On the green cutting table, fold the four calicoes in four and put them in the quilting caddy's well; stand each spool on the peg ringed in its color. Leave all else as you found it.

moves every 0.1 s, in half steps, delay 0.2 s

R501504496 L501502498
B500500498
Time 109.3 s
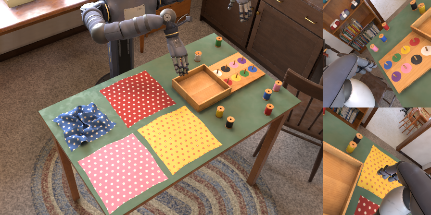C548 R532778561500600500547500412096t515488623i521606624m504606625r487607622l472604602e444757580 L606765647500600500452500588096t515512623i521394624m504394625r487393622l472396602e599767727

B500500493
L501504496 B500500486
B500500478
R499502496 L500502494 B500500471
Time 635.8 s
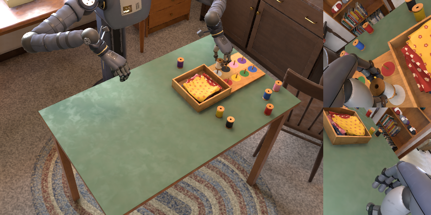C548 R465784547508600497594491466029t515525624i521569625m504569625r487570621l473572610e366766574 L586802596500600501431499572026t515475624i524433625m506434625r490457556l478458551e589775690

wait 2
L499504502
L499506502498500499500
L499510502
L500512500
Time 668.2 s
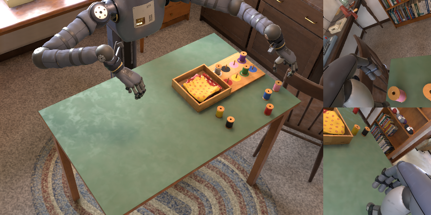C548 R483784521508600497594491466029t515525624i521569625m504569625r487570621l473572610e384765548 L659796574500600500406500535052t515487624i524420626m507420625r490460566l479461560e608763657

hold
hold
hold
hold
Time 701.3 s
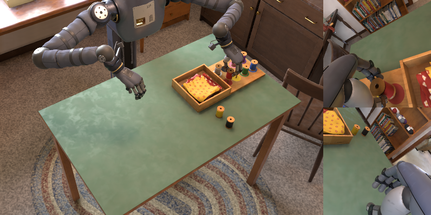C548 R483784521508600497594491466029t515525624i521569625m504569625r487570621l473572610e384765548 L598804580500600500418500558027t515475624i524432626m507433625r490457556l478458551e608771669

L500512500
L500512500
L500514500
L500514500t502492498
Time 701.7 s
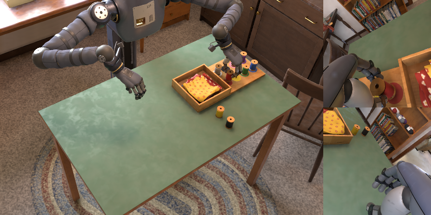C548 R483784521508600497594491466029t515525624i521569625m504569625r487570621l473572610e384765548 L598807580500600500419500558027t515475624i524432626m507433625r490457556l478458551e608772669

L500514500
L500512500
L500512500
L500514500
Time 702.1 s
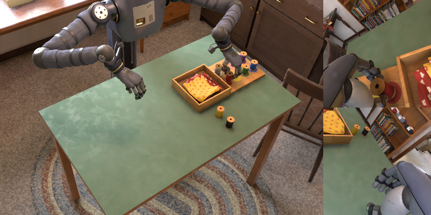C548 R483784521508600497594491466029t515525624i521569625m504569625r487570621l473572610e384765548 L598809580500600500419500558027t515475624i524432626m507434625r490457556l478458551e608773670

L500514500
L500512500
L500508500
hold
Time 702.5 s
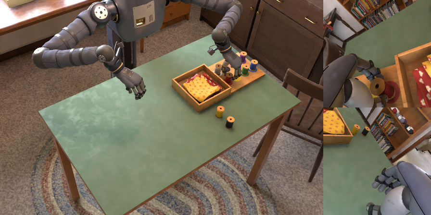C548 R483784521508600497594491466029t515525624i521569625m504569625r487570621l473572610e384765548 L598812580500600500419500558027t516475624i524432626m507434625r490457556l478458551e607774670

hold
Lt501494499i499504499m500502500
Lt500498500i500501500m500501500
Lt500501500i500499500m500499500
Lt500502500i500497500m500497500
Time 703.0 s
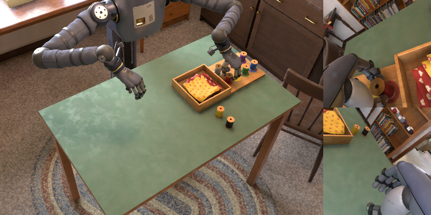C548 R483784521508600497594491466029t515525624i521569625m504569625r487570621l473572610e384765548 L598812580500600500419500558027t516475624i524432626m507434625r490457556l478458551e607775670

Lt500503500i500496500m500496500
Lt500504500i500495500m500494500
Lt500506500i500493500m500492500r500500503l500501501
Lr500501504l501502505
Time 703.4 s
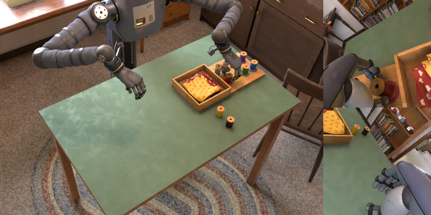C548 R483784521508600497594491466029t515525624i521569625m504569625r487570621l473572610e384765548 L598812580500600500419500558033t515478624i524429626m507430625r490457556l478458551e607775670

Lr500504505l500501504
Li499499500r500502506l501501506
L500500500t500501500r500500504
L500494500r500499503l501501504
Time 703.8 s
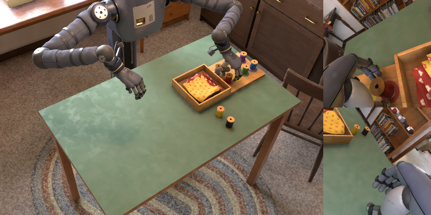C548 R483784521508600497594491466029t515525624i521569625m504569625r487570621l473572610e384765548 L598812580500600500419500558045t515483624i524423626m507423625r490460561l478460555e607775670

L500484500r500500502l500500502
L499474502
L499472502
L500482500
